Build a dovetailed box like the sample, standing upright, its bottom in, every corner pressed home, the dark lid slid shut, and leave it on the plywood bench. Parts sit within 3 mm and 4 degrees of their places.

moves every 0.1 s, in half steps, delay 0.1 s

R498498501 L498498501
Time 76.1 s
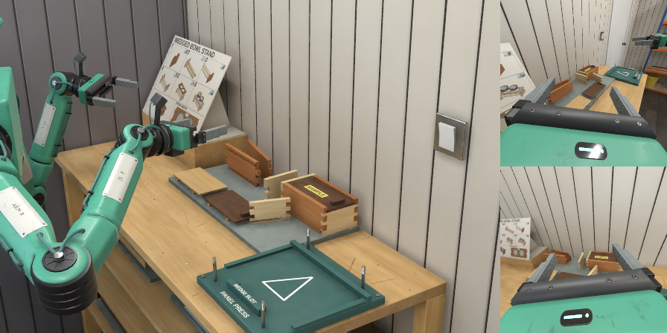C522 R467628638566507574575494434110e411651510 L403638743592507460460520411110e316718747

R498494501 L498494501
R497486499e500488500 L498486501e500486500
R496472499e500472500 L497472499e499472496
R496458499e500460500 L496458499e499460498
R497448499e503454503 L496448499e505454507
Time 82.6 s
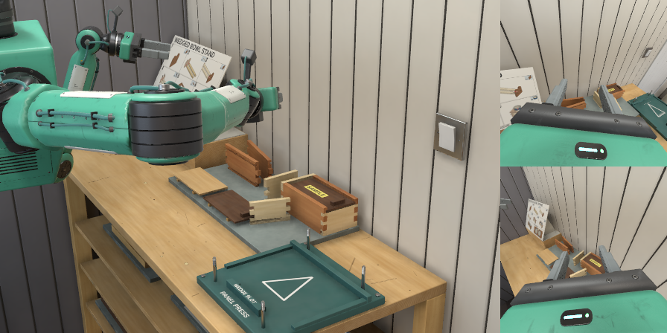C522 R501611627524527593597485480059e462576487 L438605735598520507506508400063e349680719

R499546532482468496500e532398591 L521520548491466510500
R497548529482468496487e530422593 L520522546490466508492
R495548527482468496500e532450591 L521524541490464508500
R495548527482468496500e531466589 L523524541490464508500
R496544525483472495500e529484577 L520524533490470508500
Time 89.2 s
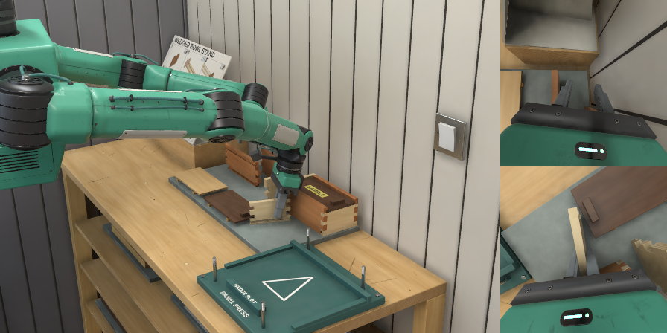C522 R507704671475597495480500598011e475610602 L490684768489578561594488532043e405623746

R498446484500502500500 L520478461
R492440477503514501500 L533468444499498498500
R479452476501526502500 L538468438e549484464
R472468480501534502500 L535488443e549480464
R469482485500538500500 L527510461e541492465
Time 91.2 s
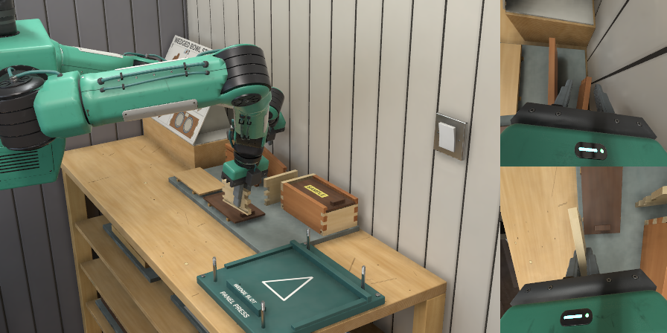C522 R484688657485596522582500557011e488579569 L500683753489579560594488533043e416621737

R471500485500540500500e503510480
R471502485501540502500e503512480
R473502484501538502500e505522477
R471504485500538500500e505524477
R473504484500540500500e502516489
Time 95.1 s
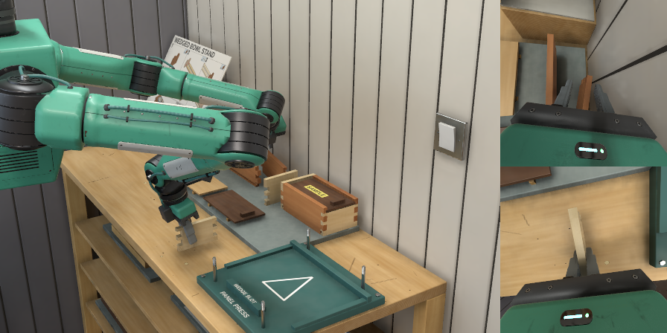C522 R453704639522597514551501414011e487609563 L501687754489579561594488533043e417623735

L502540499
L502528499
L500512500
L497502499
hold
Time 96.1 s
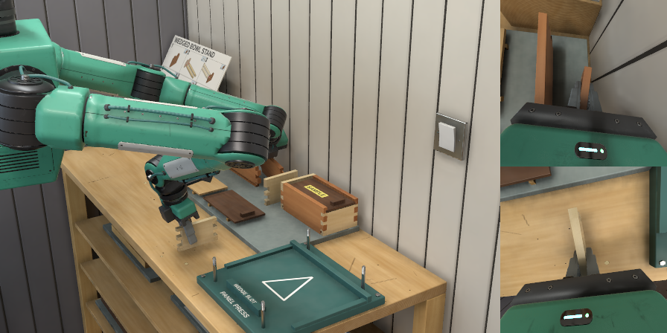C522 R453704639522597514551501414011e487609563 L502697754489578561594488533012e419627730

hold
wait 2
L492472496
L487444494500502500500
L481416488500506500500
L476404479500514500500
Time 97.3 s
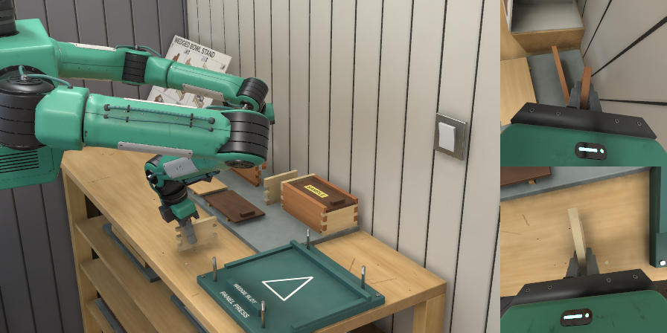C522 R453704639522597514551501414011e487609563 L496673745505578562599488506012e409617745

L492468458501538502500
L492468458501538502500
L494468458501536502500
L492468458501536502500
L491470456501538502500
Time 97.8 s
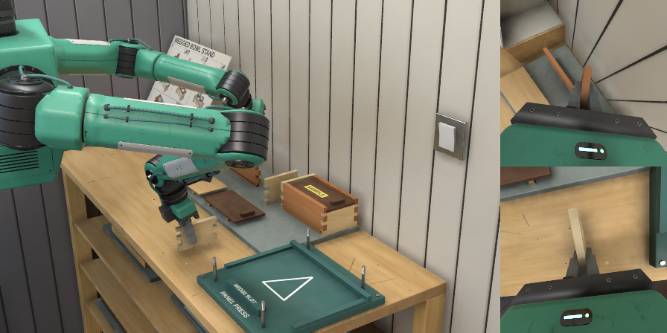C522 R453704639522597514551501414011e487609563 L495665734525578558595490472012e403613751

L489470457501538502500
L491472456501538502500
L491476456500536500500
L491480456500536500500
L491482456501538502500e487484511
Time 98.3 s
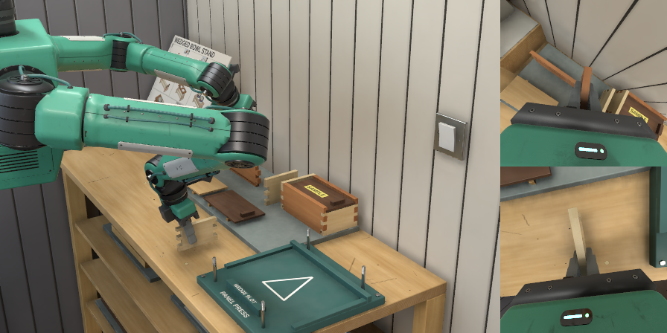C522 R453704639522597514551501414011e487609563 L492658723543577546580492440012e398609756

L490486455501538502500
L490488455501538502500
L489494455501538502500
L488496453501538502500
L488500453500538500500
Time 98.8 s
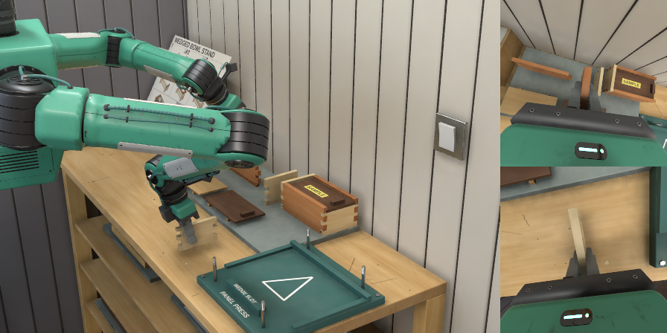C522 R453704639522597514551501414011e487609563 L490656711555578530554493416012e393607759

L488502453500536500500
L488506453501536502500
L488510453503538501500e493496505
L486512454502538499500e491496505
L486514454500538500500
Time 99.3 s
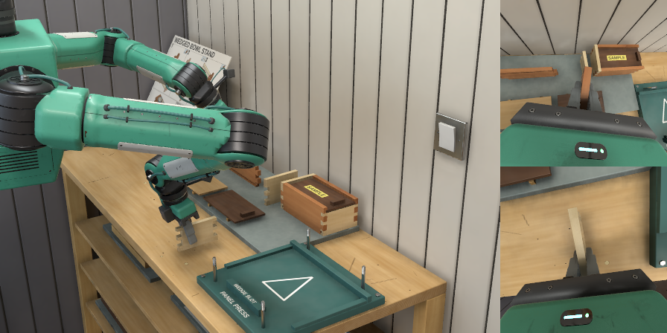C522 R453704639522597514551501414011e487609563 L487658700562578511523495403012e390606760

L486518454501538502500
L486524454503538501500
L483528453502538499500
L483530453502538499500
L484532455502538499500e505504496
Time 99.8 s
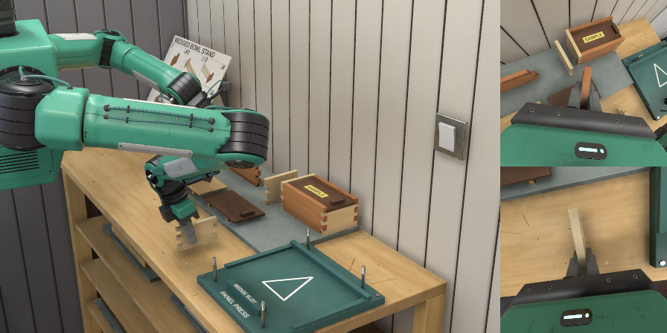C522 R453704639522597514551501414011e487609563 L484665688562578490488496401012e388608761

L484536455502538499500e511500494
L484538455502538499500
L483540453503538501500
L482540453503536501500
L482540453502538499500
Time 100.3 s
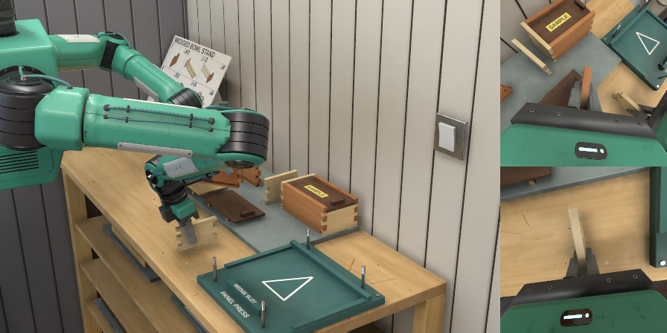C522 R453704639522597514551501414011e487609563 L480675676555578470454498411012e390609760

L482540455500538500500
L480540456503538501500
L480540456503538501500e538492480
L482538455502538499500e541492477
L484538459502536499500e541490477
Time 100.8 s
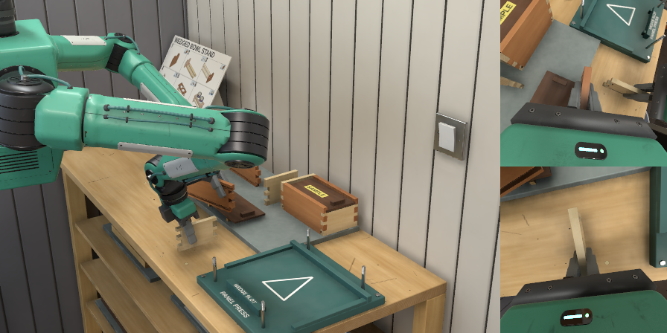C522 R453704639522597514551501414011e487609563 L475687665541579454427499432012e396610756

L480538460502530499500
L479538463502526499500
L481532471502516499500
L484526478
L489512487501502502500
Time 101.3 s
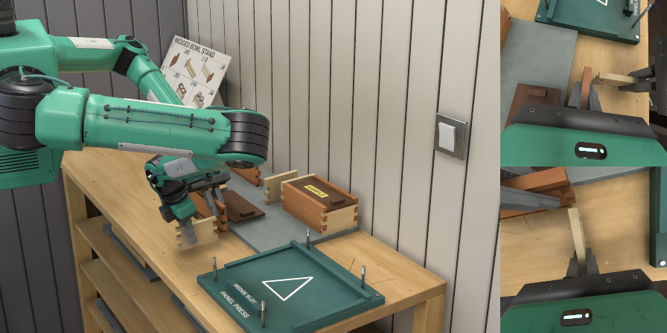C522 R453704639522597514551501414011e487609563 L471697656531579447413500450012e404611751

hold
L497498499
hold
hold
hold
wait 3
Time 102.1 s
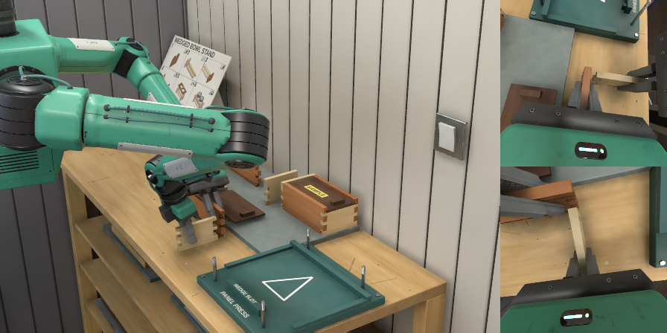C522 R453704639522597514551501414011e487609563 L470698655530579446413499451012e404612751

hold
R504508505500502500500 L498508501502498499500
R508518510 L497516503
R507518508498502501500 L497516503
R503512503 L498510501
Re499500504
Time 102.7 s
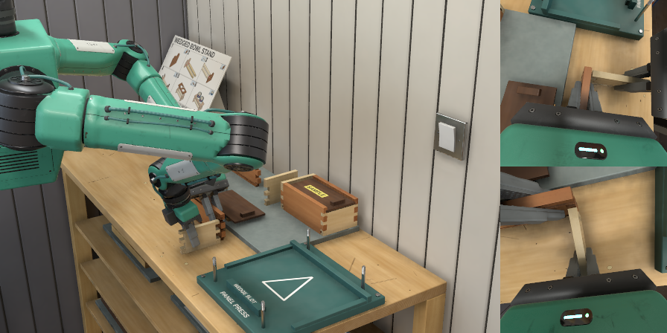C522 R455708641522597513550500413011e487611564 L470701656531579447414500450012e404614750

R497504499502500499500
L497502499503500501500
hold
hold
R500500500500500500500 L497500499501500502500
R503498501
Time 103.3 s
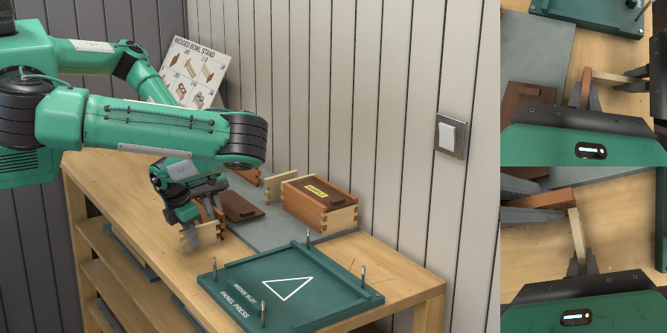C522 R455708641522597513550500413011e487610565 L470701656531579447414500450012e404614750

R506496504500500500500 L497498499
R508496506 L497498499500500500500
R510496505
R510496505
R507496502
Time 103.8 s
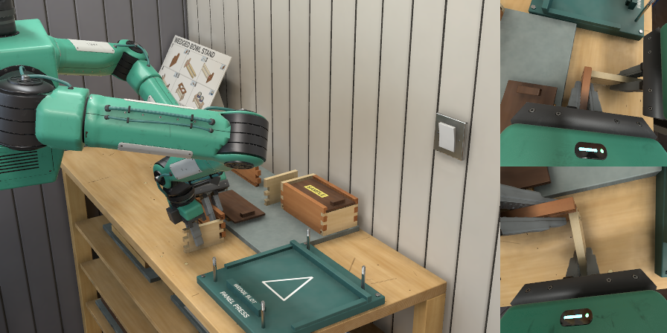C522 R457707642521597512550500413011e487610565 L470701656530579447414499450012e404614750

hold
hold
R507498502 L492500494501504502500
R510498505501500497500 L489500493
R515498507 L487498492499504504500
R515498507501500496500 L483498489498506505500
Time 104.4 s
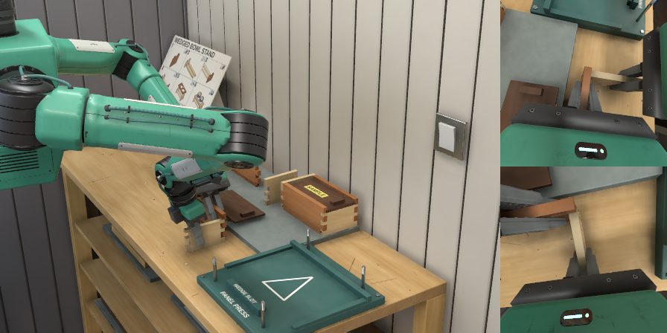C522 R458708643521597512551500414011e487610565 L471701657531579447414500449012e404614750

R512498504 L486498490
R511498502501502497500e501492504 L481500488498508505500
L480498484
L478498485496508508500
L478500485
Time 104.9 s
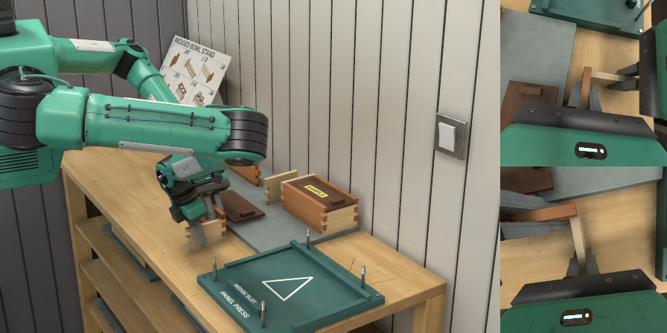C522 R459707644522597513551500414011e487609566 L470701657529579447413499451012e404613750

Le507498495
hold
hold
R517498505502502495500 L478498485498508505500
R519498506 L477498483
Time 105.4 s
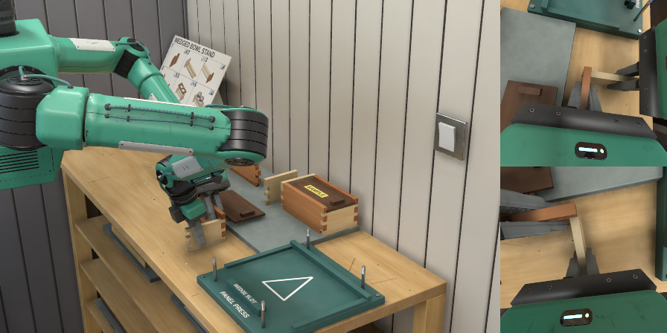C522 R458707643521597513551500414011e487609566 L470701656529579446413498451012e405612750

R519500506 L474500481496510508500
L473500482
hold
R518498504 L473498482496510508500
hold
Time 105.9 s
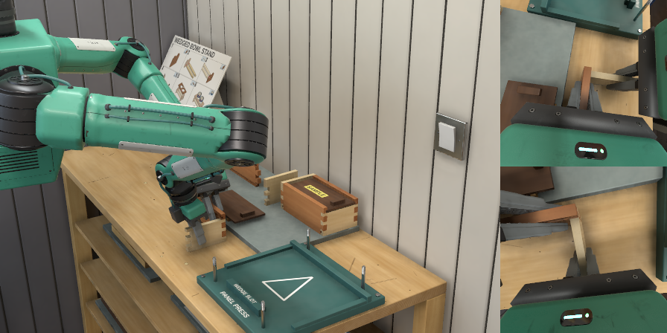C522 R459707644522597513551500414011e487609566 L470701656528579446413498451012e405612750

hold
R513498500501500497500 L480500484498508505500
R505498496500500500500 L485500486499506503500
R500498494498500501500 L488500491501502502500
R495498493498500501500 L494498496502500499500
R496498495 L500498500503498497500
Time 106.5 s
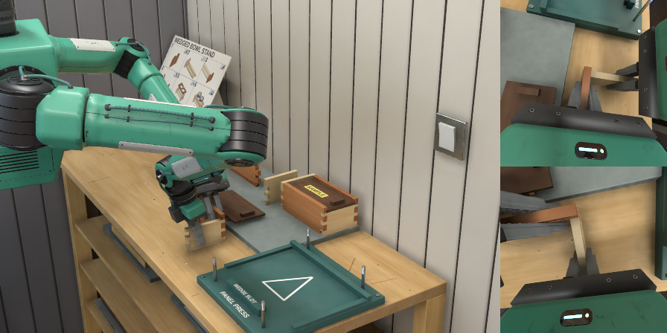C522 R458707643521597512550500414011e487609565 L470701656529579446413498451012e405613750

L503498503503496497500e504496499
L506498504
L505500502503498497500
hold
L503498503
